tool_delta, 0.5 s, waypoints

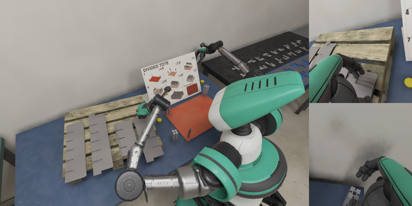R 339 736 1181, -30 95 -3, -20 -3 98, 47, tips 15 16 125, 24 78 126, 6 78 125, -10 41 65, -22 39 59. L -38 699 572, 11 99 10, 87 -5 -50, 47, tips 15 -16 124, 24 -78 126, 6 -78 125, -10 -40 66, -22 -39 60. Base. Camera 858, 0 72 69, 100 1 0

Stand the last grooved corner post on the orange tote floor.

R483497549500500499494t501504499i499497499m500498499r500500500l500500500 L500500500500500500499t500500500i500500500m500500500r500500500l500499500 B500500500
